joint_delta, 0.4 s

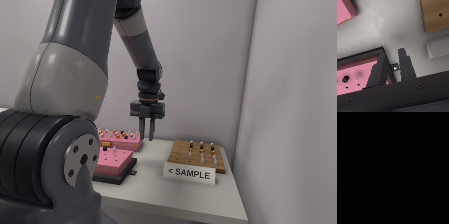R joints -19 27 97 0 55 -5, 439 133 959, 1 1 -100, 40 -92 0, 21. Torso joints 507. Base. Camera -51 -260 1174, 83 52 -19, 54 -84 6

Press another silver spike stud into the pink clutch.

R611581387497531391500 B500500500
